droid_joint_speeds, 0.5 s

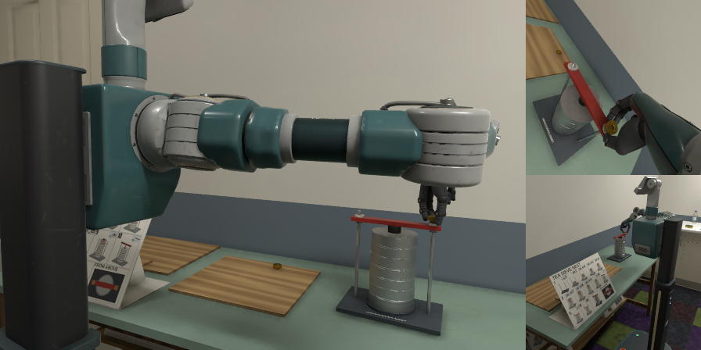R joints 80 80 -75 80 109 -64 -38, 539 -448 247, 2 0 -100, 83 56 1, 23, tips 15 27 124, 24 65 125, 7 65 125, -10 40 66, -21 38 59. Torso joints 722. Base. Camera -368 -553 416, 84 53 -10, 53 -85 2

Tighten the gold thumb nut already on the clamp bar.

[0.16, -0.36, -0.11, -0.67, 0.34, -0.76, -1.25, 0.82, 0.000, 0.011, -0.002, 0.000, -0.005, 0.000, -0.002, -0.004, -0.002, 0.000, 0.000, 0.000, -0.001, 0.002, 0.000, 0.002, 0.000, 0.000, 0.000]
